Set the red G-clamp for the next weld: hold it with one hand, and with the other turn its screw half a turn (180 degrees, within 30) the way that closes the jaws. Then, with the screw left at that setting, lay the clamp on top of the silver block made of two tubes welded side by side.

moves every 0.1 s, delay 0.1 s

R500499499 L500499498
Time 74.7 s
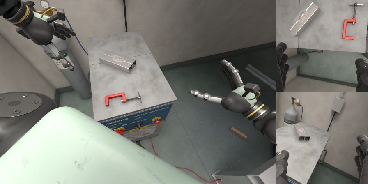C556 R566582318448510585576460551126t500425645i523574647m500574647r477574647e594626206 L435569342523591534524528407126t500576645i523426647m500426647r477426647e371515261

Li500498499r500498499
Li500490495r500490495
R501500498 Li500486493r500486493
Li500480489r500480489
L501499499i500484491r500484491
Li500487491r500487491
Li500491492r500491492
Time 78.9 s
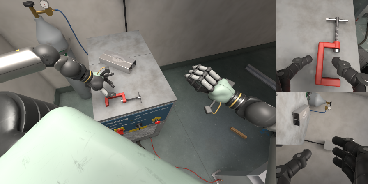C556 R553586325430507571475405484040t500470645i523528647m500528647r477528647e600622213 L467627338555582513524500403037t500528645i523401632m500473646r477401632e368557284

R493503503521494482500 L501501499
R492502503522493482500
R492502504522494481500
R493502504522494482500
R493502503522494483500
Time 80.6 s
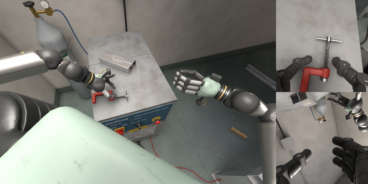C556 R544590330418504558443480420040t500470645i523528647m500528647r477528647e605618221 L468631338556582514524500403037t500528645i523401632m500473646r477401632e369557285

hold
hold
hold
L491499502500502501500i500497497r500497497
L481500506500503502500t500496499m500505499
R500499498 L475503508499503502500t500499500m500501500
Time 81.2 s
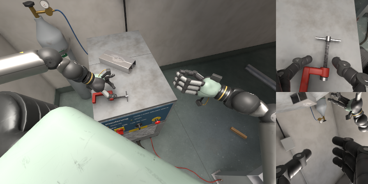C556 R544590330418504558443480420040t500470645i523528647m500528647r477528647e605618221 L467630338555582513523500403037t500528645i523401632m500473646r477401632e368557284

L473506509499504502500t500497499m500504499
L474513508500504503500t500493499i500499499m500509498r500499499e500502499
L480519507t500500501i500496496m500499501r500496496
L488521504500501501500t500501501i500496496r500496496
L495518500i500493494r500493494
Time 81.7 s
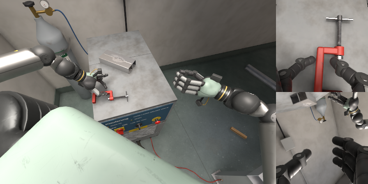C556 R544590330418504558443480420040t500470645i523528647m500528647r477528647e605618221 L455635343553584510517500402027t500524644i523402634m500480645r477402634e368557282

L498513499
L500508499i500496496r500496496
hold
hold
L500502499t500501500
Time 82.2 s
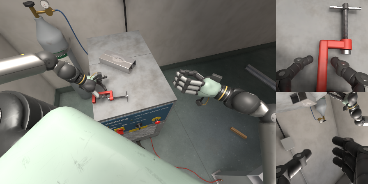C556 R544589330418504558443481420040t500470645i523528647m500528647r477528647e605618221 L452642344553584509517500401033t500526645i523398630m500475647r477398630e368556284

hold
Lt500498500m500502500
L500500498t500496500m500505500
L500498498
Lt500495500m500505500
L501498499t500495500m500505500
Lt500495500m500505500
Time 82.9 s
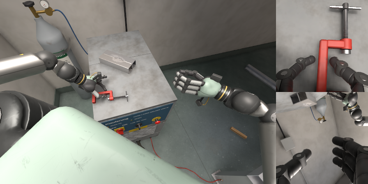C556 R544590330418504558443480420040t500470645i523528647m500528647r477528647e605618221 L452642344553585509517500401026t500523645i523398629m500480647r477398629e368556283

Lt500495500m500505500
Lt500495500m500505500
Lt500498500m500505500
Lt500499500m500501500
Lt500491497i500502502m500514494r500502502
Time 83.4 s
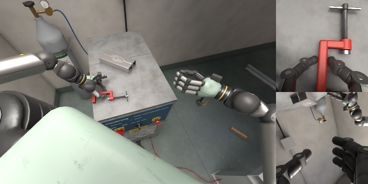C556 R544589330418504558443480420040t500470645i523528647m500528647r477528647e605618221 L452642344553585509517500401015t500519645i523398629m500486647r477398629e368556283

Lt500482492i500504504m500527486r500504504
Lt500475487i500506505m500535478r500506505
Li500506505m500534479r500506505
Lt500475488i500506505m500534479r500506505
Li500506505r500506505
Li500507505r500507505
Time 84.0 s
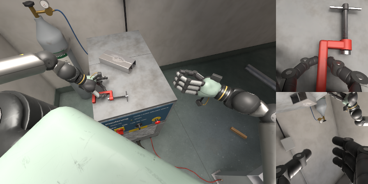C556 R544589330418504558443480420040t500470645i523528647m500528647r477528647e605618220 L452642344553585509517500401011t500517644i523405635m500488646r477405635e368556283

R500500498501500499500
R499500499506499496500 L500496498
R497501501511497493500 L501493498i500504503r500506504
R495502503516496490500 L501486499t500476488i500505503r500506504
R494502503521495487500 L502478500
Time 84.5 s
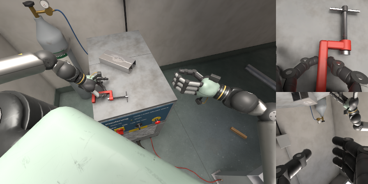C556 R543590331417504556444494417040t500470645i523528647m500528647r477528647e606617221 L452640344552585509517500401011t500517644i523412640m500488646r477411640e368556282

R494502503523494486500 L505471501502503500500i500500499e500502499
R494504503524494486500 L507464503504505500500i500501500e501502503
R494504504525495486500 L511462505505507499500i500502501e502500507
R494503504525495486500 L515465507506508499500i500505503
R493503504525495487500 L518466510506508500500
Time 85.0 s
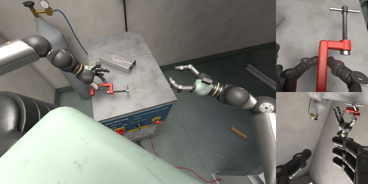C556 R539592333413503548458545421040t500470645i523528647m500528647r477528647e609614226 L456624346553584511509507401011t500517644i523416643m500488646r477415642e368557282

R493504504526495488500 L521468511506508500500
R494503504526495488500 L523470512507509499500
R494502504526495488500e502493514 L524471513507509499500
R493503503526495488500 L524472514506508500500
R492504504527495489500 L525472514506508500500
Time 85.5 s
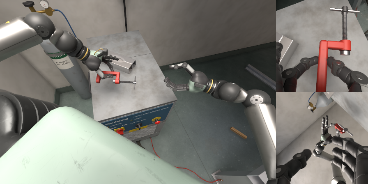C556 R535595336409501541480585451040t500470645i523528647m500528647r477528647e611609232 L468608353555582512493520402011t500517644i523420645m500488646r477415642e371553293

R493502504527495490500 L525473513507509499500
R493502503527495490500 L524473513507508499500
R493502503527495490500 L521474511506507500500
R493502503527496491500 L518476509505507500500
R493501502524497492500 L513481506504505499500
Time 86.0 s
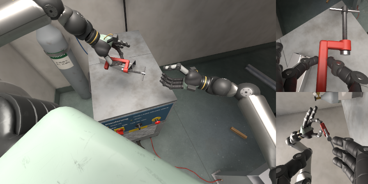C556 R531596339405500532500600499040t500470645i523528647m500528647r477528647e612604239 L481595361557581513478531408011t500517644i523420645m500488646r477415642e378546307

R493500501521497494500 L509485504503503499500
R493500501516497496500 L504490501502502500500
R494500501510498497500
R496499499505499498500
hold
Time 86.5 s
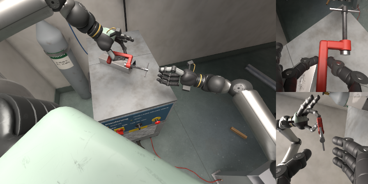C556 R527597340404499527508595530040t500470645i523528647m500528647r477528647e612600244 L484590363558580514474535410011t500517644i523420645m500488646r477415642e381544310

hold
hold
hold
R492500502501500501500t500501500i500498500m500498500r500498500
R483502505503500502500t500505500i500495500m500495500r500495500 L500498498499500500500
R476502506504499502500e483507513
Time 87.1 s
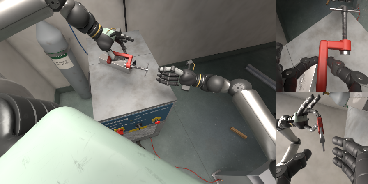C556 R525597341404499527507595531040t500470645i523528647m500528647r477528647e611600245 L484590363558580514474535410011t500517644i523420645m500488646r477415642e381544310

R473500506504499502500i500495500m500495500r500495500e481507515
R477499506503499502500i500499500m500499500r500499500
R482499504t500508498i500496499m500496499r500496499 L501497498
R489499502t500500501i500499500m500499500r500499500
R492498500t500505499i500497500m500497500r500497500
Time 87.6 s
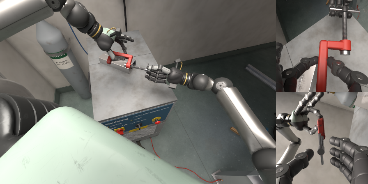C556 R513598344403494525504593536029t500476645i523523646m500523646r477523646e604603251 L484591363559580513474534410011t500517644i523420645m500488646r477415642e381544310

Rt500498501i500501501m500501501r500501501
Ri500501500m500501500r500501500 L500497498
R500499498i500501500m500501500r500501500
hold
Rt500502500i500498500m500498500r500498500
R500498498t500505500i500495500m500495500r500495500
R499498497
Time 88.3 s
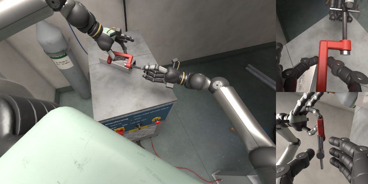C556 R511598345403494525504593536028t500477645i523522647m500522647r477522647e602604252 L484590363559580513474534410011t500517644i523420645m500488646r477415642e381544310

Rt500505500i500495500m500495500r500495500
Rt500505500i500495500m500495500r500495500
Rt500505500i500495500m500495500r500495500
Rt500505500i500495500m500495500r500495500
Rt500505500i500495500m500495500r500495500
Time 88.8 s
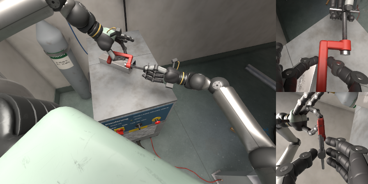C556 R510598345403494525504593536014t500483645i523515647m500515647r477515647e602604251 L484590363559580513474534410011t500517644i523420645m500488646r477415642e381544311

R500499498499500500500t500499500i500495500m500500499r500495500
R500499498490500503500i500495500m500500499r500495500
R500499498479499506500i500495500r500495500
R500499498466498509500i500495500r500495500
R500499498456497512500t500511496i500497498m500495499r500496498
